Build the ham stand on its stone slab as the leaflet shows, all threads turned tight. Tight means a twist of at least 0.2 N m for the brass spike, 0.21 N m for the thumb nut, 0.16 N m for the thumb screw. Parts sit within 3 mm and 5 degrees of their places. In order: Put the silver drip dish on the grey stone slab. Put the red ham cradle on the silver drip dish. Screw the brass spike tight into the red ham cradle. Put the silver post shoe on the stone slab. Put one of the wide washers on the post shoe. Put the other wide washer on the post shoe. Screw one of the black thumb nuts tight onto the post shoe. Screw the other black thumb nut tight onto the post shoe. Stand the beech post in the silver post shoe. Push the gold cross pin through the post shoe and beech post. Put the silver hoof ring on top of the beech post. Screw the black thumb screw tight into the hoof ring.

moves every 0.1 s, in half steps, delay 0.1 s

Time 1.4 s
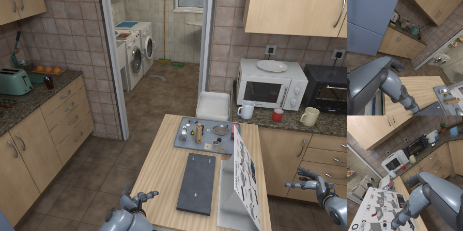C535 R617687402437538568576510565096t517487622i529606624m506607625r482607621e666736313 L465689391541539583591475466096t517513622i529394624m506393625r482393621e417705283

hold
R500498500 L500498500
R500492500e500492500 L500492500e500492500
R500484500e500484500 L500484500e500484500
R500476500e498476499 L500476500e500476500
R500470500e498470499 L500470500e500470500
R498464499e500464500 L500464500e501462498
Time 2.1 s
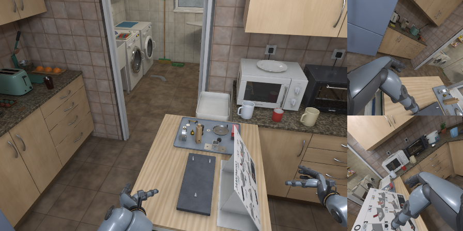C535 R617683402437538568576510565096t517487622i529606624m506607625r482607621e666733313 L465685391541539583591475466096t517513622i529394624m506393625r482393621e417702283

R498458499e502458501 L500458500e500458500
R501448498e502450504 L500450500e500454503
R500446500e504448505 L500446500e500452503
R500454500e502454504 L500452500e499456502
R500462500e500462500 L500462500e500462500
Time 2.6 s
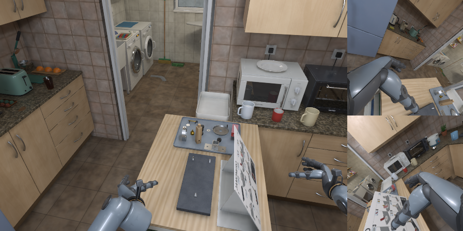C535 R617671402437538568576510565096t517487622i529606624m506607625r482607621e667721314 L465673391541539583591475466096t517513622i529394624m506393625r482393621e417690284

R502462501e498464499 L500464500e501464498
R500460500e498460499 L501462498e501462498
R500458500e500458500 L501458498e500458500
R500460500e500460500 L500460500e500460500
R500458500e500460500 L500458500e500460500
